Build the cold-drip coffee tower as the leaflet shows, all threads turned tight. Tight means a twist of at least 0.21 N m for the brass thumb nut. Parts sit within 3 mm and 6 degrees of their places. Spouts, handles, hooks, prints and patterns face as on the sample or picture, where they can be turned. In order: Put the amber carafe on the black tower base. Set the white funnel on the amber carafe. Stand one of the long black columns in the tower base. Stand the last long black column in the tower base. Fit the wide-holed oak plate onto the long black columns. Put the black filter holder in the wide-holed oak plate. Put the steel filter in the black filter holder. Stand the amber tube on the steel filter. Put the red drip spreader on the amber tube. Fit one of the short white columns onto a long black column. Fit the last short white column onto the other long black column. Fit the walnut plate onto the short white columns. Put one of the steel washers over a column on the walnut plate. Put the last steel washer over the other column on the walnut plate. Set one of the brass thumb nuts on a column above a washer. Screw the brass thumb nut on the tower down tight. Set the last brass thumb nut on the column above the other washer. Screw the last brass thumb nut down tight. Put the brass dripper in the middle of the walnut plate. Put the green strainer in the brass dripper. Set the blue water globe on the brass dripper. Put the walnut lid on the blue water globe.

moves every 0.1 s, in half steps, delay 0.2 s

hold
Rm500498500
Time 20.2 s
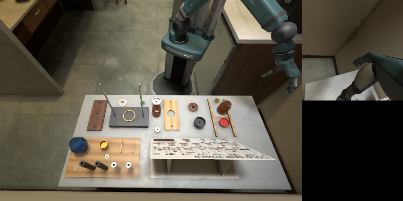C558 R649638358500600500562500422096t515488623i521606624m504606625e576560445

Ri498500500m500481499
Ri496500500m500456485
Ri495500500m501444462
Ri496500500m502457456
Rm502480467
hold
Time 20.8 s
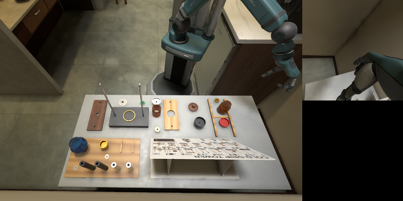C558 R649638358500600500562500422077t515488623i517605624m505554602e576560445

Rm501498493
Rt500501501i500498501m500500495
R490506498500502500500t500511501i500483501m500500496
R473516495500504500500t500512501i500484501
R451528492500508500500t500513501i500487500
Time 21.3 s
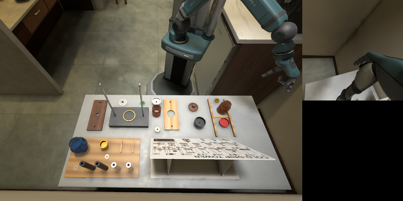C558 R649638358500600500562500421068t515489623i516601625m506544575e575560445

R432540491500512500500t500509501i500490500
R420550489500514500500i499494500
R415552488500514500500t500503498i500494500
R414552486500516500500t500507499i500498500
R412552485500516500500t500502500i500495500
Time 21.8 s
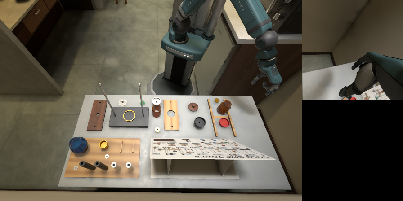C558 R634647356500600500555500416045t515504625i515583625m506544574e571559446

R412552485500516500500t500512500i501485499m500500498
R415550485500516500500t500503500i500497500m500499500
R427542488500512500500t501514499i501491499m500500498
R446532491499510501500t500499500i499509501m500500501
R466518494
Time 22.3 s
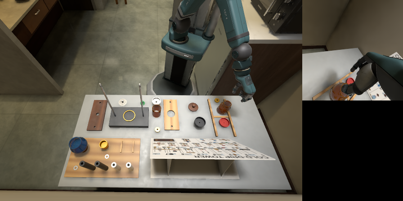C558 R613660353501600500542500409030t515513625i516574625m506543573e566558444

R483508497501502501500i499509500
hold
hold
hold
hold
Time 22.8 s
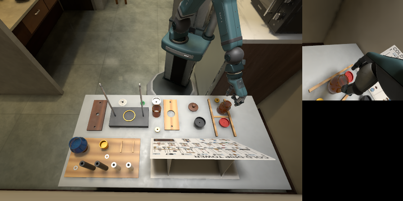C558 R607664352500600500539500408035t515512625i515582625m506544574e565559442

hold
R497514500
R494530500500502500500
R496540499
R497540500
R499538499
R499534499
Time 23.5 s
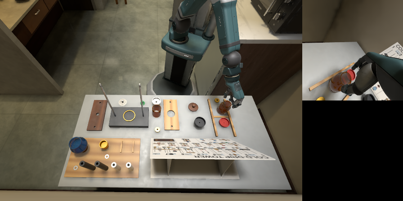C558 R606670352500600500538500408035t515512625i515582625m506544574e566560439

R500520500
hold
R499500501
hold
Rt500507499i500495500
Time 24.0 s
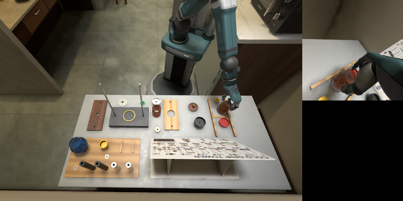C558 R606676351500600500538500408035t515512625i515582625m506544574e567562436

hold
Rt500506500i500495500
Rt500504500i500495500
Rt500499500i500495500
Rt500498500i500495500
Rt499500500i500499500
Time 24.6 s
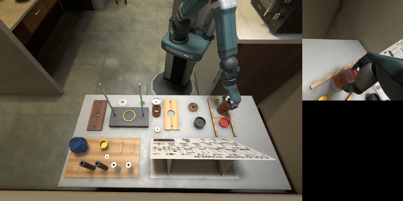C558 R606676351500600500538500408027t515518624i515576625m506544574e567562436

Rt500508499i501494499m500500499
Rt501516498i502487498m500500497
Rt501519496i502483496
Rm500500497
Rt502519496i502482496m500500497
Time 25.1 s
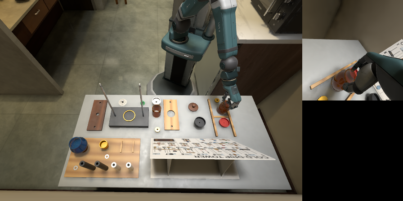C558 R606676351500600500538500408023t515520624i516573625m506544572e567562436

Rm500500497
Rm500500497
Rm500500497
R500496500
R500476500m500500497
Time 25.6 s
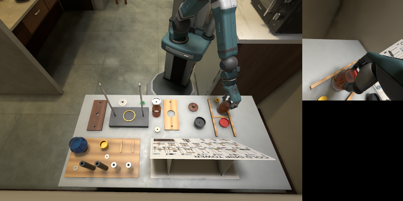C558 R606676351500600500538500408023t515520624i516572625m506544567e567562436

R499452501
R489422503499502499500
R474404505500504500500m500501498
R453404509500508500500
R432418513500512500500
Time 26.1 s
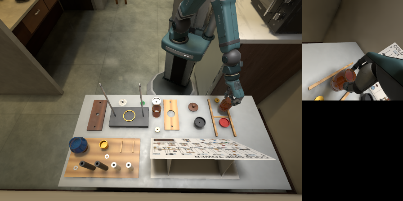C558 R605664352500600500537500407023t515520624i516572625m506544565e565559441

R411442517500518500500
R395460521500520500500
R388478523501522501500
R384490521501524501500
R380502520501526501500
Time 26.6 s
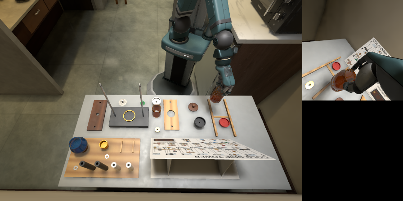C558 R584648356501600499524499403023t515520624i516572625m506545563e555552457

R378508518500526500500
R377510517500528500500
R377510514501528501500
R375512510501528501500
R375512504499528501500
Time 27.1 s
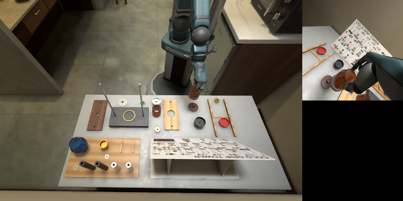C558 R555648361501600500500500400023t515520624i516572625m506545563e550550465

R374512506499528501500
R375512507501528501500
R374514509501528501500
R375514507500528500500
R375516504499526501500
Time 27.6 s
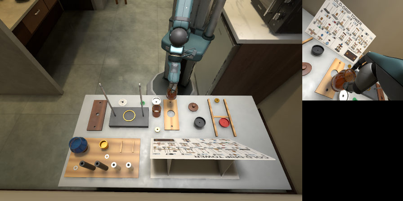C558 R525651363501600500476500403023t515520624i516572625m506545563e546550464

R376518496499524501500
R377520483501522501500
R380520472501520501500
R389520455499516501500
R396520442499512501500
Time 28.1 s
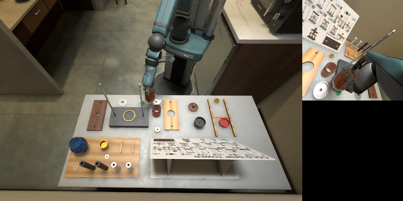C558 R495655360501600501455501411023t515520624i516572625m506545563e539553455

R405522431499508501500
R415522427499506501500
R434518436
R454512453499502501500
R475506474t503518496
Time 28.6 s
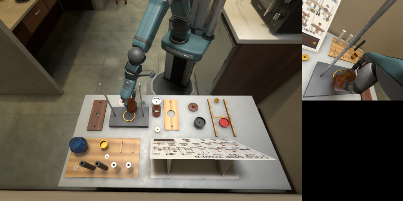C558 R472660344501600500447501415023t515520624i516572625m506545563e525563438

hold
R499500499
hold
hold
hold
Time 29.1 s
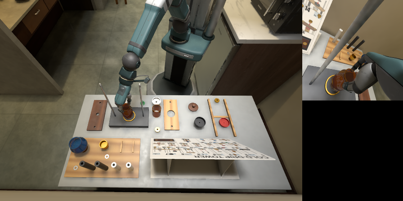C558 R467662340500600500447500415023t516520624i516572625m506545563e521568433

hold
R500502500
R501506501
R504508501
R504508501
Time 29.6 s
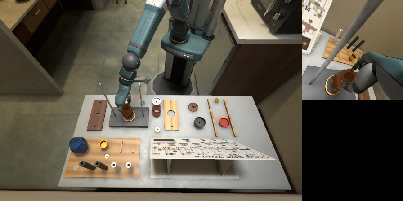C558 R467662340500600500447500415023t517520624i516572625m506545563e521568432

R504510501
R503510503
R503510503
R501510501
R500510500
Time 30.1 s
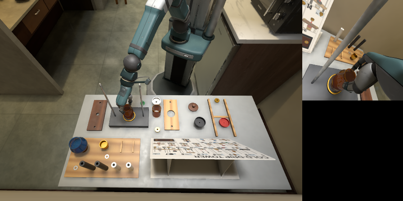C558 R468665340500600500447500415023t517520624i516572625m506545563e521569432

R500510500
R500510500
R500510500
R500508500
hold
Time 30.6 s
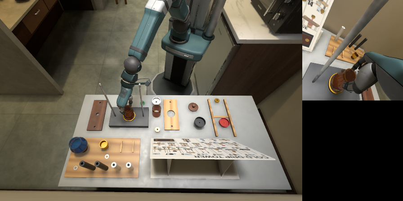C558 R468668340500600500447500415023t517520624i516572625m506545563e520569431

R500498500
Rt500518496
hold
hold
hold
hold
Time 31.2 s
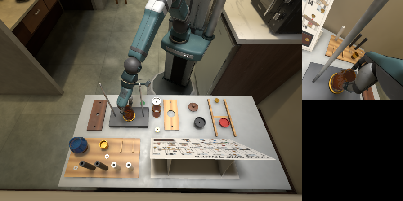C558 R468668340500600500447500415023t516520624i516572625m506545563e520570431

R500500500t501513498i501487497
Rt500504499i500496499
Rt500499500i500501500
Rt500497500i500503500
Rt500495500i500505500m500500501
Rt500492500i500509500m500499505
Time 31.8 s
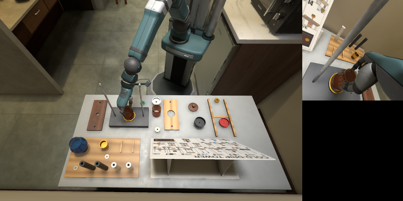C558 R468668340500600500447500415026t516519624i515574625m506545563e520570431

Rt500494500i500507500m500498507
Ri500504500m500499507
Rm500500506
Rm500501504
hold
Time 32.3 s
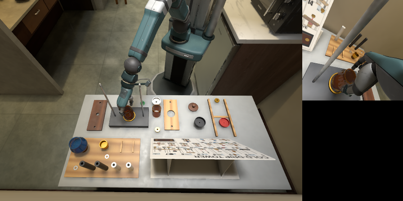C558 R468668340500600500447500415036t516512624i515582625m506543570e520570431

Rm500500502
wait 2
R501482501t500496500i500505500
R501464501
R507454507i500504500
R515458513499502499500
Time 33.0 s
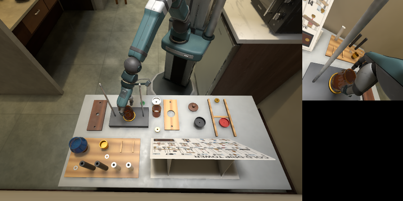C558 R468667340500600500447500415037t516511624i515583625m506543574e521569431

R532460527497506494500
R548466540494510491500
R560482550493510490500
R567506552493510490500
R570530552493510490500
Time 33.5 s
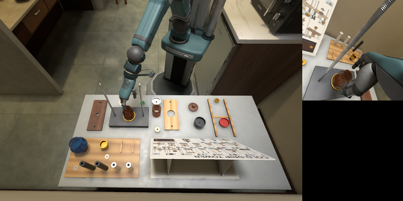C558 R475656345503600497444499417043t516507624i515587625m506543574e526562439

R572546550492512489500
R570560546492510489500
R569568542494508489500
R565572537496504490500
R560568533496502493500
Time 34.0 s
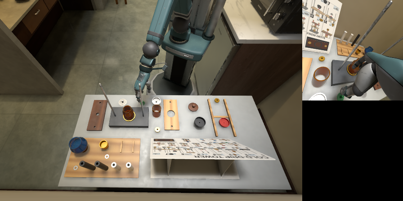C558 R493664358511599488436498423043t516507624i515587625m506543574e534556448

R549554525499498496500
R537538517
R520520509500498500500
hold
R503502500500500500500
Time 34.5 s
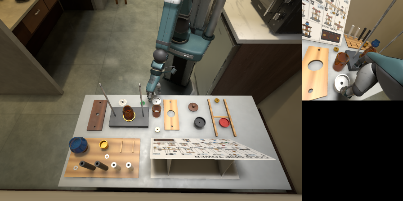C558 R506679366517598486435500424043t516507624i515587625m506543574e535557445

R500500500
hold
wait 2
R503512497
R501524496
R501534496
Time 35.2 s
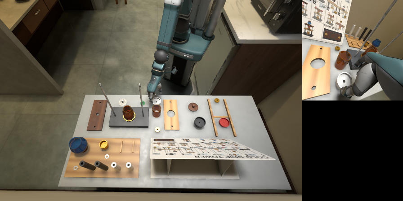C558 R507680367517598486435500424043t516507624i515587625m506543574e535557444

R501536499
R503532500
R500528500500500500500
R500518500
R500506500
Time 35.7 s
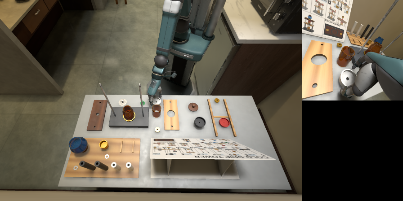C558 R508688366517597486436500424043t516507624i515587625m506543574e532561438

hold
hold
Rt500506500i500495500
hold
Ri500495500
Rt500504500i500495500
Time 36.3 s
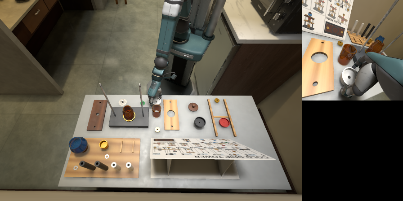C558 R508690366517597486436500423039t516510624i515585625m506543574e531562436

Ri500495500
Rt500503500i500495500
Rt500501500i500498500
Rt500507499i500494499m500500498
Rt500512499i501489499m500500497
Rt500513499i501488499
Rt500514498i501486498m500500497
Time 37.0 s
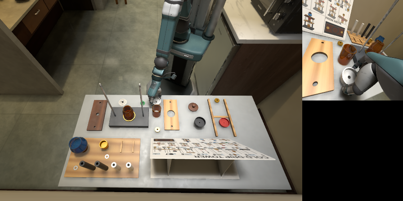C558 R508690366517597486436500424032t515514624i515579625m506543574e531562436

Ri501485498m500500497
Rt501514498m500500497
Rm500500497
hold
R500498500m500500497
R500484500
R497466500m500500497
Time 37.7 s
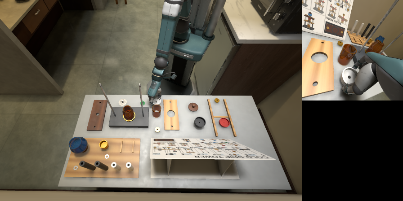C558 R508690366517597486436500424031t515515624i515578625m506543568e531562436

R483446497500504500500
R468434493500506500500
R451424487500510500500t500514498m500501498
R438416480500510500500
R430418468500510500500
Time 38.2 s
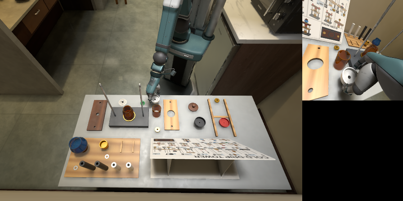C558 R505680365517597485434500425031t515515624i515578625m506543564e533558443

R427424457500510500500
R423436450500510500500
R420448444500508500500
R419468437499506501500
R420486435499506501500
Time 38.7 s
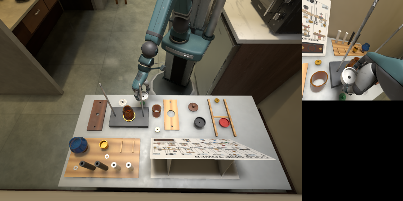C558 R487660356516597484427501431031t515515624i515578625m506544563e532557448

R434498447
R454504461500504500500
R476504479
hold
R499498501499500501500
